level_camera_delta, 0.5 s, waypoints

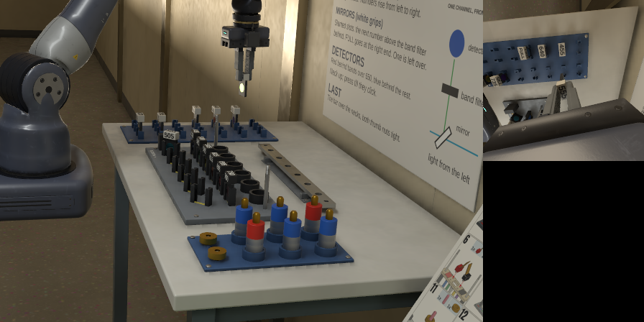R 27 345 1856, 2 100 0, 88 -2 47, 15. Base. Camera 505, 2 29 96, 100 -6 0

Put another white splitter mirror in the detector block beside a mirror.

R419499323499463501485 B500500500
